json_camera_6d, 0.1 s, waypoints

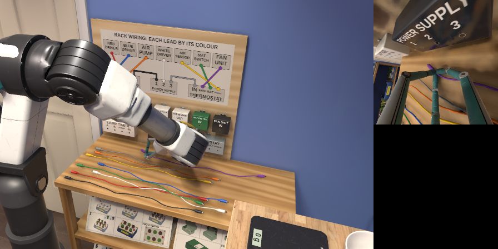R -191 139 1477, -52 28 81, 40 91 -6, 1, tips 0 -6 200, 7 3 200, -7 3 201. Base. Camera 1629, 4 -87 -50
{"arm": {"position": [-0.191, 0.139, 1.477], "rotation": [0.756, -0.293, 0.585, 0.402, 0.914, -0.061], "gripper": 0.001, "thumb": [0.000, -0.006, 0.200], "index": [0.007, 0.003, 0.200], "middle": [-0.007, 0.003, 0.201]}, "base": [0.000, 0.000, 0.000]}

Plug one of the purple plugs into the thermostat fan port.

{"arm": {"position": [-0.194, 0.124, 1.432], "rotation": [0.756, -0.293, 0.586, 0.401, 0.914, -0.060], "gripper": 0.000, "thumb": [0.000, 0.002, 0.199], "index": [-0.001, -0.001, 0.200], "middle": [0.001, 0.000, 0.200]}, "base": [0.000, 0.000, 0.000]}
